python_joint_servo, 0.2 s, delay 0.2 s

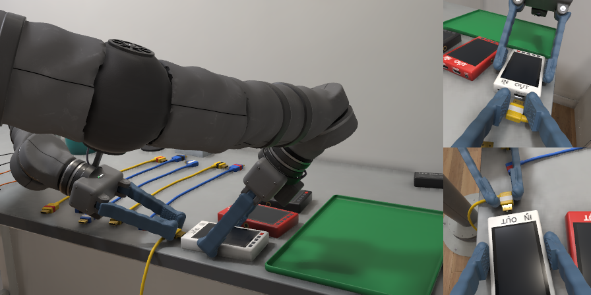R joints 70 7 -84 42 145 -107 107, 555 9 822, -46 41 -79, 67 74 0, 71. L joints 46 49 -97 122 -17 -55 -74, 486 62 825, 78 -50 -37, -54 -84 0, 19. Camera 341 -748 1184, 27 92 -27, 96 -28 -3
right.servo_j([1.228, 0.123, -1.458, 0.727, 2.529, -1.871, 1.866])
right.gripper.move(0.071)
left.servo_j([0.809, 0.849, -1.698, 2.131, -0.304, -0.957, -1.292])
left.gripper.move(0.019)

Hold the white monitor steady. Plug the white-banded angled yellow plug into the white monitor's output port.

right.gripper.move(0.061)
left.servo_j([0.810, 0.846, -1.698, 2.127, -0.302, -0.956, -1.293])
left.gripper.move(0.000)
